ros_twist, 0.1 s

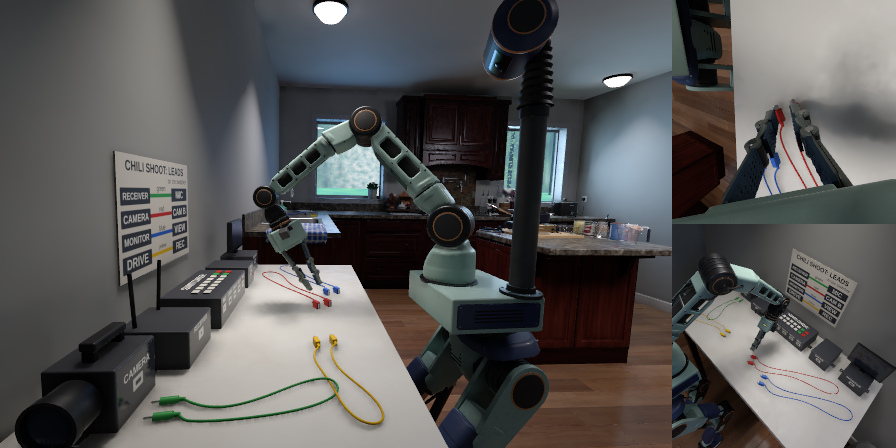R 385 -147 87, -48 7 -87, 85 29 -44, 21. Base. Camera 446 819 352, -13 -99 -10, -99 13 2

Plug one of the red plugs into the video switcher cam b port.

twist: {linear: {x: 0.000, y: 0.000, z: 0.000}, angular: {x: 0.00, y: 0.00, z: 0.00}}
gripper: {position: 0.021}
cmd_vel: {linear: {x: 0.000, y: 0.000}, angular: {z: 0.00}}
